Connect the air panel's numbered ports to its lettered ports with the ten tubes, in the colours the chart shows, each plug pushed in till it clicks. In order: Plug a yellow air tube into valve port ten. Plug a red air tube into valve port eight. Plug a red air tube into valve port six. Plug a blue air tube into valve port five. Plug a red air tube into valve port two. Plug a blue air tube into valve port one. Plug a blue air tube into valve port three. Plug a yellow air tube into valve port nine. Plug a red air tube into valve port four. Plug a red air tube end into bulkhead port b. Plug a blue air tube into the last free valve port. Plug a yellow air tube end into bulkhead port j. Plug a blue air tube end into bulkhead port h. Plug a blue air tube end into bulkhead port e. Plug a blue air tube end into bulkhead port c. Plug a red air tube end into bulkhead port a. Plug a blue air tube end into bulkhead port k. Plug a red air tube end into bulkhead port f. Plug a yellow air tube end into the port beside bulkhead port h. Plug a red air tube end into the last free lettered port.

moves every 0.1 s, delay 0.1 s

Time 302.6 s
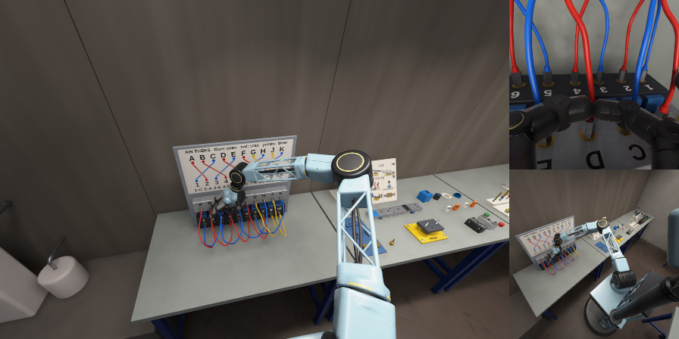C536 R469705436473596506406476476000t500488660i530594676m500507659r470594676e583598380 E491536

R502502499t500492498i500525484m500511500r500523486e503503500
R502501499t500490498i500517489m500513501r500521487e504504500
R502501498t500489500i500513490m500513502r500514490
Rt500490500i500508494m500506501
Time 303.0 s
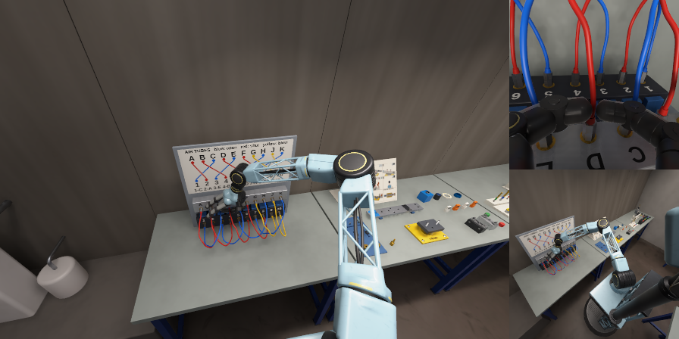C536 R470705434473596506406475475008t500484657i530616663m500515659r470617663e584598379 E491536

R502501499t500491501i500506495m500501500
Rm500499500
Rt500493502
Rt500493503
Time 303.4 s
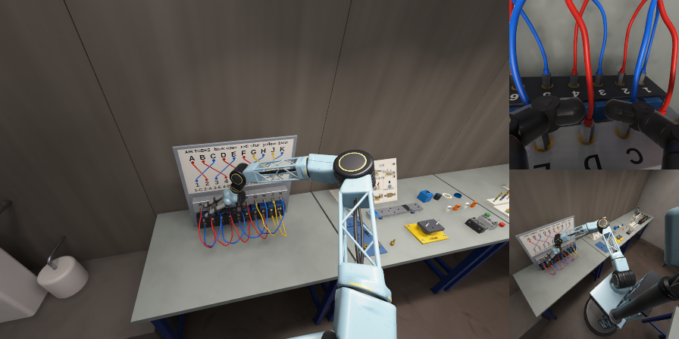C536 R469705434473596506406475475019t500478656i530624657m500521660r470625657e584598379 E491536

R503500500t500491503m500502500
R504495497t500487503m500505500
R506489492500501500500t500483502m500509500
R511480481501502498500t500479502m500511500
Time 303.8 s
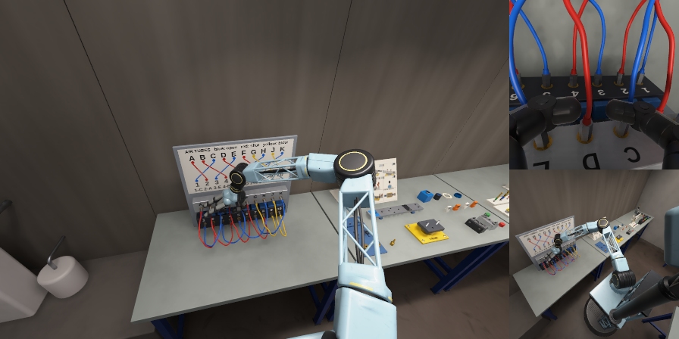C536 R470703433473596506406476475027t500473657i530624657m500523660r470625657e584597379 E491536

R515474469502502497500t500478503m500512503e512465483
R517471458502501496500t500488508m500512508e513458477
R520473451503501494500t500496511m500510511e510453473
R521475448503502493500t500502509m500507509e507450470
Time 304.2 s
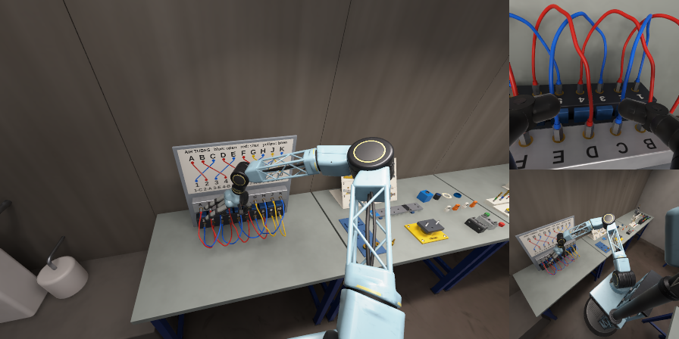C536 R476693419478597510405481476063t500452663i530624657m500538665r470625657e589583372 E491536

R521476446503502493500e504451468
R522479446503502493500e502453467
R523481447503502493500e500456466
R520484453502501493500t500502499e497462469
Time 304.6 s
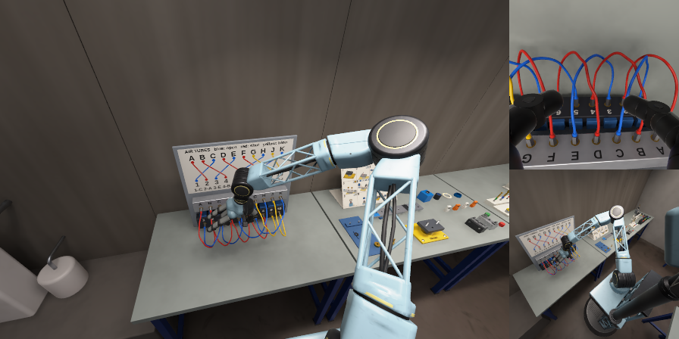C536 R486683397488598517403492479066t500454671i530624657m500543672r470625657e591562358 E491536

R517487461501501494500e496470474
R512491473500501496500t500501499e497480481
R507495483500500497500e498489489
R503498492
